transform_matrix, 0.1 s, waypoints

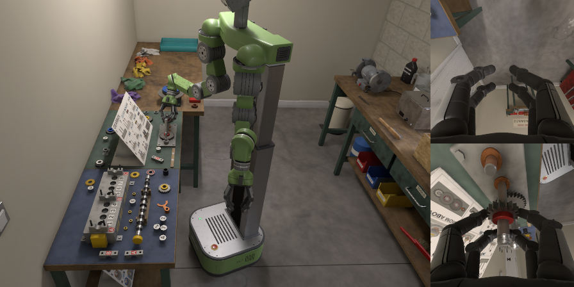R 268 -446 919, 36 44 -82, -76 64 1, 47, tips 18 -30 146, 18 33 146, -18 5 141, -18 -5 141. L 281 568 1123, 18 33 -93, -88 47 0, 23, tips 19 19 147, 18 -20 146, -18 -20 147, -18 20 147. Base. Camera 734 1303 2023, -35 -73 -58, -92 40 5
right matrix: -0.533 -0.764 0.363 0.268 -0.626 0.645 0.440 -0.446 -0.570 0.007 -0.822 0.919; gripper: 0.047; thumb: 0.018 -0.030 0.146; index: 0.018 0.033 0.146; middle: -0.018 0.005 0.141; ring: -0.018 -0.005 0.141
left matrix: -0.439 -0.881 0.180 0.281 -0.817 0.474 0.329 0.568 -0.375 -0.003 -0.927 1.123; gripper: 0.023; thumb: 0.019 0.019 0.147; index: 0.018 -0.020 0.146; middle: -0.018 -0.020 0.147; ring: -0.018 0.020 0.147
base: 0.000 0.000 0.000

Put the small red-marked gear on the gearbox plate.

right matrix: -0.538 -0.758 0.367 0.267 -0.629 0.652 0.424 -0.445 -0.561 -0.003 -0.828 0.862; gripper: 0.032; thumb: 0.018 -0.001 0.135; index: 0.018 -0.011 0.128; middle: -0.018 -0.017 0.128; ring: -0.018 0.017 0.128
left matrix: -0.445 -0.876 0.183 0.281 -0.814 0.481 0.324 0.568 -0.372 -0.005 -0.928 1.123; thumb: 0.019 0.019 0.146; index: 0.018 -0.019 0.146; ring: -0.018 0.021 0.147
base: 0.000 0.001 0.000
